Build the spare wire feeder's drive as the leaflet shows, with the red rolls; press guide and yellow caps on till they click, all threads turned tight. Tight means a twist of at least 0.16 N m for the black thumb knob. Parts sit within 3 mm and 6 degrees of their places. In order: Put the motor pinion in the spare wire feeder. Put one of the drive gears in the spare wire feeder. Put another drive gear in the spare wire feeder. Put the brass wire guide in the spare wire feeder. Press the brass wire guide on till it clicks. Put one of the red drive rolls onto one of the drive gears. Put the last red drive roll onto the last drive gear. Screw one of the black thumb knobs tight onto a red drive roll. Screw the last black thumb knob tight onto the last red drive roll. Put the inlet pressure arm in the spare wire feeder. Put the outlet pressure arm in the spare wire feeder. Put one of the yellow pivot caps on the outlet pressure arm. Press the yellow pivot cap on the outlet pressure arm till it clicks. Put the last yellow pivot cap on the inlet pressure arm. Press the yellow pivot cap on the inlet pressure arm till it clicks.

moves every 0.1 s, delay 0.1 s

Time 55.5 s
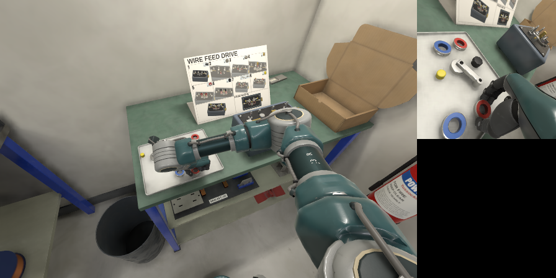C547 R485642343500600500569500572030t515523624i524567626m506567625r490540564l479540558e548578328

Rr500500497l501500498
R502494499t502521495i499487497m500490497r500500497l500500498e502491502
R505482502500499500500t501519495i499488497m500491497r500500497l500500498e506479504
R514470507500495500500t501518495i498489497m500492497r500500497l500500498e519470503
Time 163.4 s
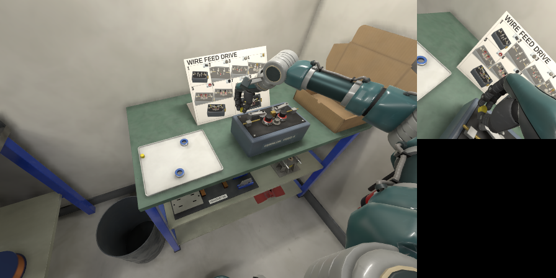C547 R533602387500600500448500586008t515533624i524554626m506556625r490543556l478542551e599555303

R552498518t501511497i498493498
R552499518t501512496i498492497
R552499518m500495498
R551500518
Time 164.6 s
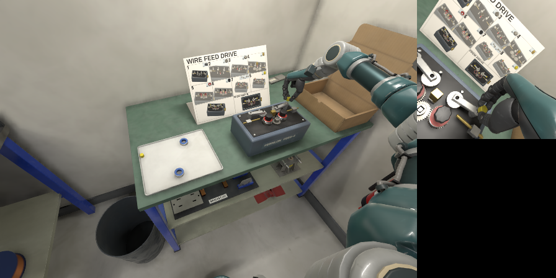C547 R581604405500600500448500586007t514533624i524554626m506556625r490543556l478542551e598555303

R500501498
R499503498
R499505498
R499504498
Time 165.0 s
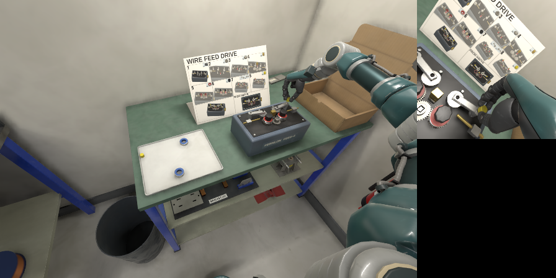C547 R581604405500600500449500586007t514533624i524554626m506556625r490543556l478542551e598555303

R499504499
R499504498
R499504498
R499504498
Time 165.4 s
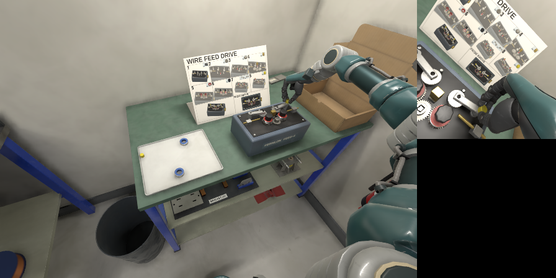C547 R581607405500600500449500586007t514533624i524554626m506556625r490543556l478542551e598556303

R499503498
hold
R499499499
hold
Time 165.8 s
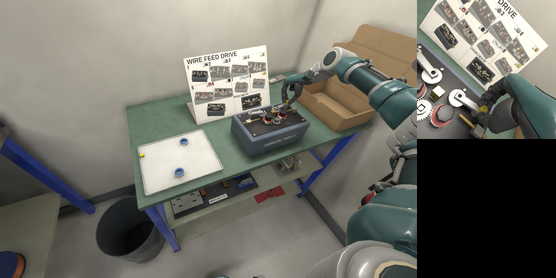C547 R581607405500600500449500586007t514533624i524554626m506556625r490543556l478542551e598556304

hold
hold
hold
Rt503512496i498492497
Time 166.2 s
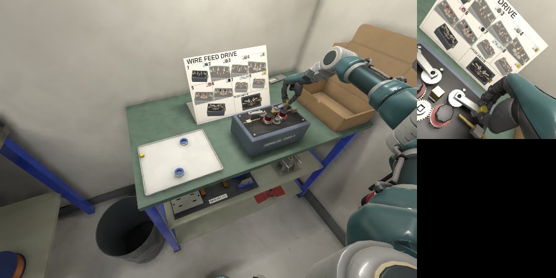C547 R581607405500600500449500586007t514533624i524554626m506556625r490543556l478542551e598556304

Rt502507498i499495498m500497499
Rt500501500i500499500m500499500
Rt500499500i500501500m500501500
Rt500499500i500502500m500502500
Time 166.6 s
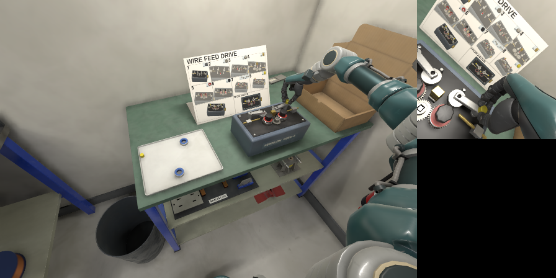C547 R581607405500600500449500586008t514532624i524554626m506556625r490543556l478542551e598556304

R499498498t500498500i500502500m500503500
R499495498t500498500i500503500m500503500
R500491498t500496500i499509500m500506500r500499502l500499501
R500489499t501498500r500497503l500499503
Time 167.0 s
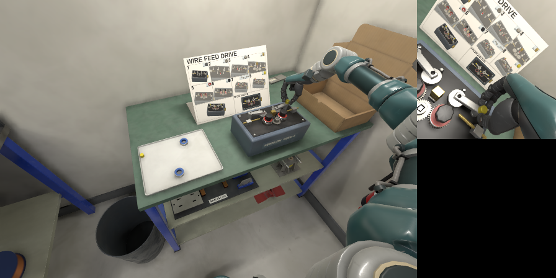C547 R581607405500600500449500586013t514530624i524556626m506559625r490543556l478542551e598556303

R500490499t501500500r500498506l501497504
Rt501502500r500499504l501499505
Rr500500503
Rm501501500r500500502l500500502
